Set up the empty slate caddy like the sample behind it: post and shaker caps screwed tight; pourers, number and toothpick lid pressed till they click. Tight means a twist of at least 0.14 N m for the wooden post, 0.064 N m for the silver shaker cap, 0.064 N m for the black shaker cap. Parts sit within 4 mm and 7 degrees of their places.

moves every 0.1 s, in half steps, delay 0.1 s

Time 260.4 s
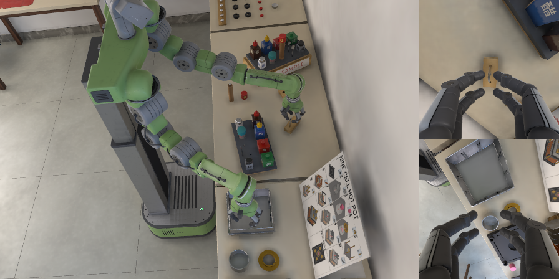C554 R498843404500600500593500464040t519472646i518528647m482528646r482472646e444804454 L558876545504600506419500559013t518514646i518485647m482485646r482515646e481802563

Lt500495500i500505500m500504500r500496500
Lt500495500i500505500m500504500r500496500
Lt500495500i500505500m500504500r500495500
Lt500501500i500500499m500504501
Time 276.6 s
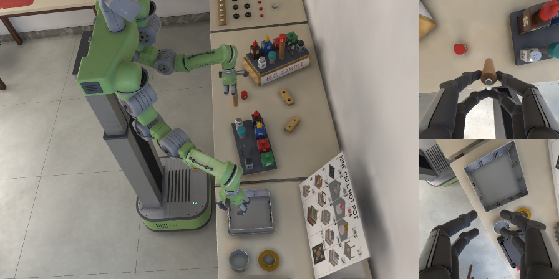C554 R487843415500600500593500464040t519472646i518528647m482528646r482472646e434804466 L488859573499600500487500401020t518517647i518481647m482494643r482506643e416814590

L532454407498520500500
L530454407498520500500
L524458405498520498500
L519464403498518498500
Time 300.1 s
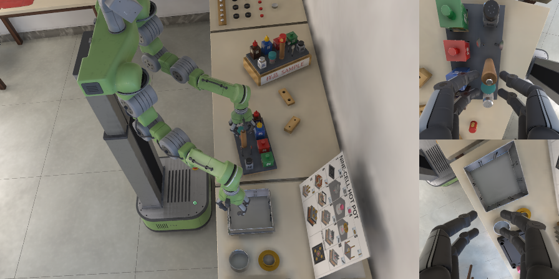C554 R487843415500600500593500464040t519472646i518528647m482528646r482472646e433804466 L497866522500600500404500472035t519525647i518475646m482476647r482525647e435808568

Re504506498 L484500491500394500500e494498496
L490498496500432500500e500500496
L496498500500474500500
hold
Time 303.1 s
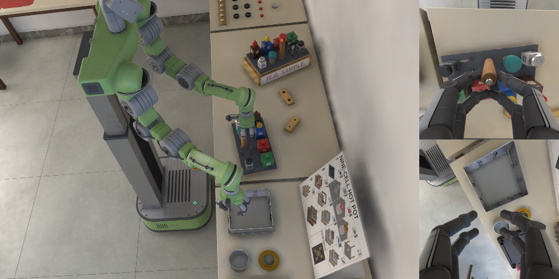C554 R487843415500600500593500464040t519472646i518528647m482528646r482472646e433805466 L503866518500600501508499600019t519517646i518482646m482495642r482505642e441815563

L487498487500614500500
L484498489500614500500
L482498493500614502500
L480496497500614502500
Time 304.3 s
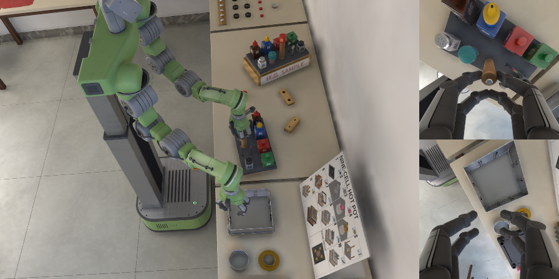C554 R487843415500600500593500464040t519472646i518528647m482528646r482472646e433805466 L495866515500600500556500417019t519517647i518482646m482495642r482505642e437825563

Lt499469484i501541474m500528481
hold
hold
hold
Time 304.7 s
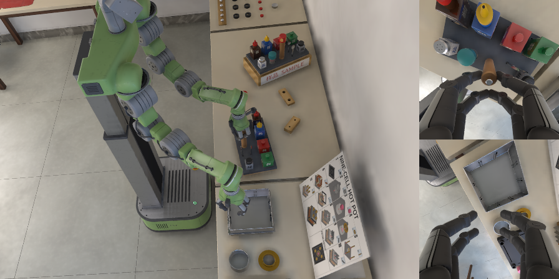C554 R487843415500600500593500464040t519472646i518528647m482528646r482472646e433805466 L495866515500600500552500414019t518517647i518482646m482495642r482505642e437825563

L498496504
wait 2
Lt500484494i500523490m500515492r500485492
Lt501500500i500501500m500501500r500499500
L498496502500498500500t500501500i500499500m500499500r500501500
L500496502500490500500t500501500i500499500m500499500r500501500
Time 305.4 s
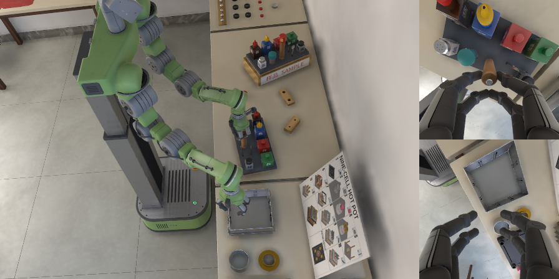C554 R487843415500600500593500464040t519472646i518528647m482528646r482472646e433805466 L495866516500600500552500415022t518519647i518481647m482494643r482506643e438825563

L504498496500452500500t500501499i500499499m500499499r500501499
L508498492500410500500t500502499i500498499m500498499r500502499
L510498492500390500500t500507499i500492500m500488502r500512502
L512498495500384498500t500506500i500493500m500486503r500514503
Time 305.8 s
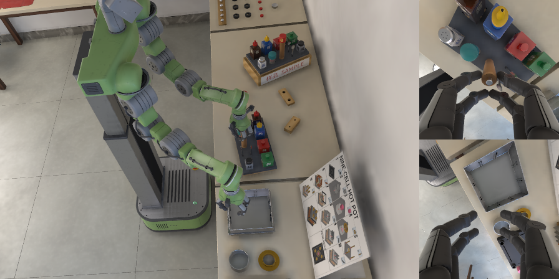C554 R487843415500600500593500464040t519472646i518528647m482528646r482472646e434805466 L496866514500600500584500446027t518521646i518479646m482492642r482508642e439822562

L514498499500382498500t500503500i500497500m500487503r500513503
L516498503500382500500m500492502r500508502
L516498507500382500500t500499500m500495501r500505501
L514498509500382500500m500497501r500503501
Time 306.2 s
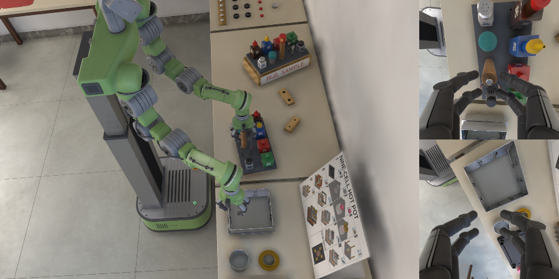C554 R487843415500600500593500464040t519472646i518528647m482528646r482472646e434805466 L500866514500600500596500530036t518526646i518474646m482477646r482522646e441816561

L511498513500384498500
L509498516500384498500
L505498518500384500500
L501498520500384500500
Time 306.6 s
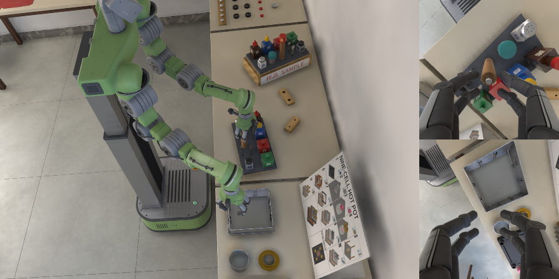C554 R487843415500600500593500464040t519472646i518528647m482528646r482472646e434805466 L503866516500600501549499587035t518525646i518474646m482475646r482525647e441813562

L497498520500384498500
L495500520500382498500
L491498518500382500500
L487498515498382500500
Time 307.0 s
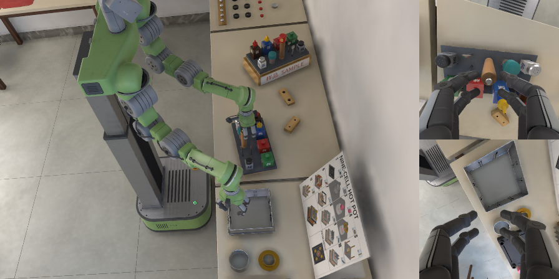C554 R487843415500600500593500464040t519472646i518528647m482528646r482472646e434805466 L503866520500600501465500594035t518525646i518474646m482475646r482525647e440810565

L483498513500382498500
L481500511500384500500
L482498507500384500500
L480498503500382500500
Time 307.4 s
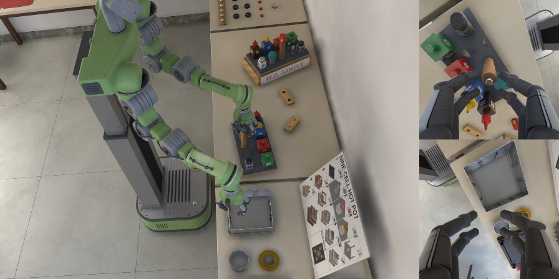C554 R487843415500600500593500464040t519472646i518528647m482528646r482472646e434805466 L500866522500600500403500523035t518525646i518474646m482475646r482525647e436805568

L480498497500384500500
L480500495500384500500
L484498493500382500500
L486498491500390500500
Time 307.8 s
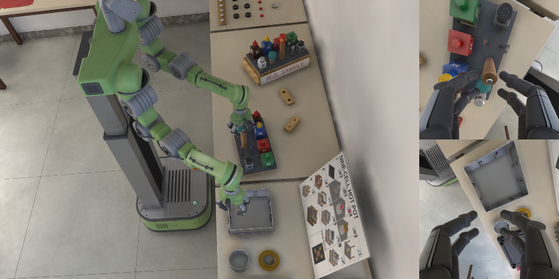C554 R487843415500600500593500464040t519472646i518528647m482528646r482472646e434805466 L496866522500600500413500450035t518525646i518474646m482475646r482525647e434801568

L490498494500430498500
hold
L498498502
hold
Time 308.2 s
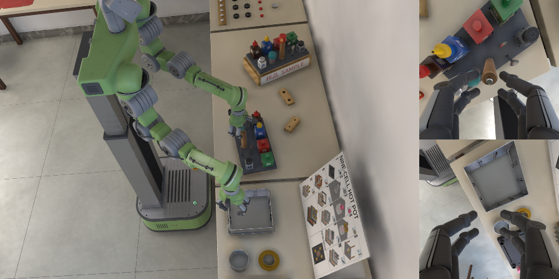C554 R487843415500600500593500464040t519472646i518528647m482528646r482472646e434805466 L495866520500600501450501413035t518525646i518474646m482475646r482525647e433800568

hold
hold
L498500502
hold
L498500502
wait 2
Lt500498500i500502500m500503500r500497500
Lt500492500i500508500m500508500r500492500
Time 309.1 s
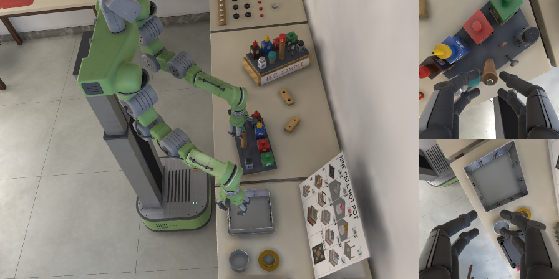C554 R487843415500600500593500464040t519472646i518528647m482528646r482472646e434805466 L495866520500600500450501413035t518525646i518474646m482475646r482525647e434800568

Lt500488500i500512500m500512500r500488500
Lt500490500i500511500r500493500
Lt500495498i500508497m500508497r500492497
Lt500484492i500523488m500520489r500479489
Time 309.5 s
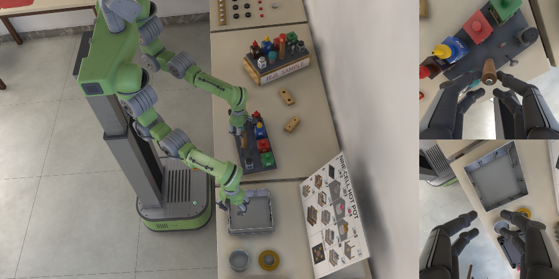C554 R487843415500600500593500464040t519472646i518528647m482528646r482472646e434805466 L495866520500600500450501413022t518518648i518481648m482486647r482515647e434800568

Lt500474485i500537477m500531479r500467479
Lt500472484i500537477m500528481r500472481
L498498502500508500500t500469484i500540477m500527483r500473483e502508500
L502498508500548500500t500470484
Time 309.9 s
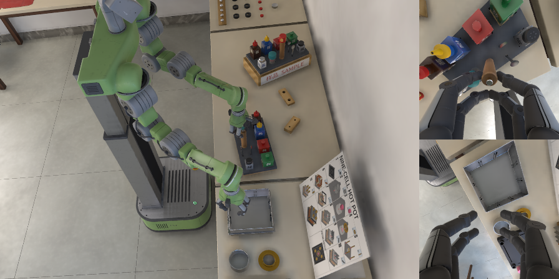C554 R487844415500600500593500464040t519472646i518528647m482528646r482472646e434805466 L495866520500600500448500414019t518517646i518483646m482495641r482505641e434800568

L507496512500590500500i500540476
L511498513500612500500
L514498511500618500500
L516498507498618500500
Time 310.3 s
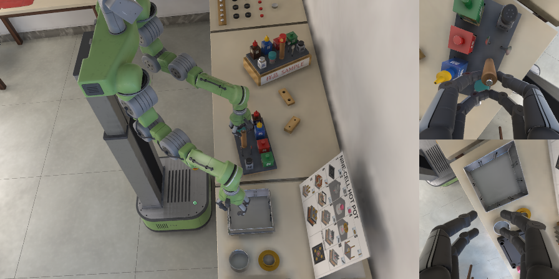C554 R487843415500600500593500464040t519472646i518528647m482528646r482472646e434805466 L497866522500600501404500473019t518517646i518482646m482495641r482505642e435804568

L516498503500618500500
L516498499500616500500
L514498495500616500500
L512498493500618500500
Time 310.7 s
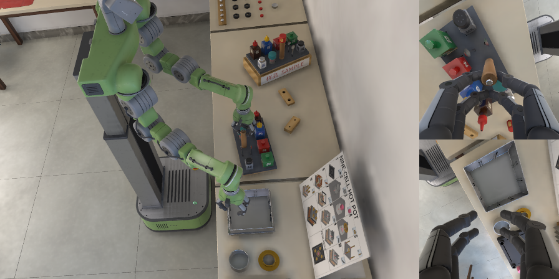C554 R487843415500600500593500464040t519472646i518528647m482528646r482472646e434805466 L501866522500600500411500546019t518517646i518483646m482495641r482505642e437806567

L511498488500618500500
L507498486500618500500
L503498486500618500500
L499498484500618500500
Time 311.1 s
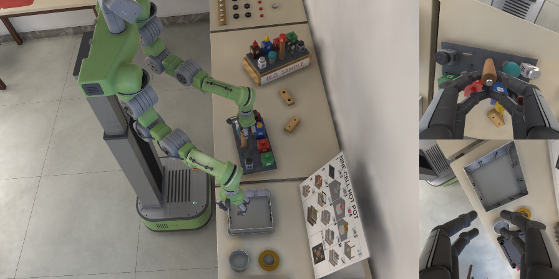C554 R487843415500600500593500464040t519472646i518528647m482528646r482472646e434805466 L503866519500600500479500598019t518517646i518482646m482495641r482505642e440809565

L497498484500618500500
L493498486500618500500
L489498487500616500500
L484498489500616500500
